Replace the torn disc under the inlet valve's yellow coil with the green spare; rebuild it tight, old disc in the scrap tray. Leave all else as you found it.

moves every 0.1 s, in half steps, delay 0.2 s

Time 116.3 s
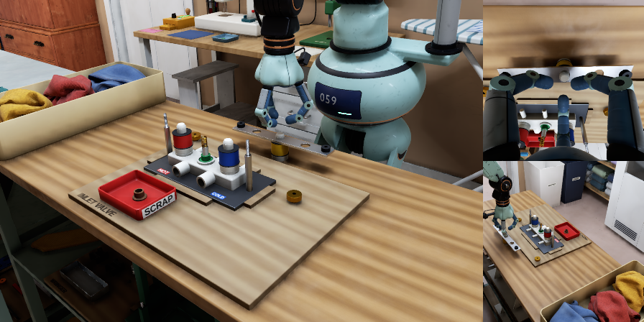C528 R517589455500600501535501406027t500476632i518510632m482510632e543457501

Rt500501499i497499499m503499499
Rt500501500i501501500m499500500
hold
hold
Ri501500501
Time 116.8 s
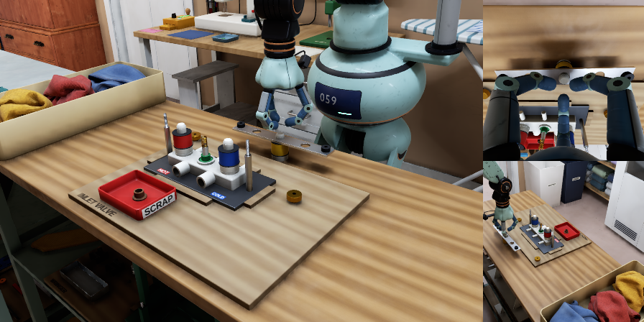C528 R517590455500600501535501406023t500480632i517510632m483509632e542457500

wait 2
R500514497500496500500
R500528497499494501500
R501532499
R500526500
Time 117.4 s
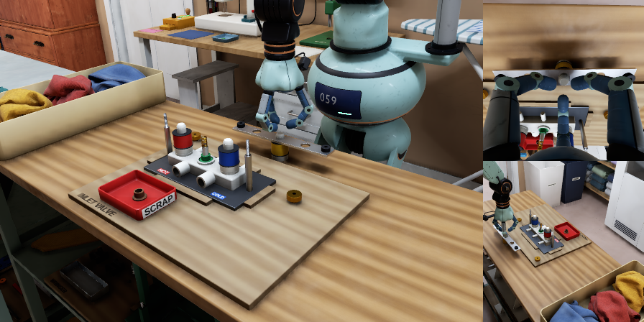C528 R517593455500600500537500407024t500480632i518510633m482510632e541459498

R500516500500498500500
hold
hold
Rt500505500i495497499m504498500
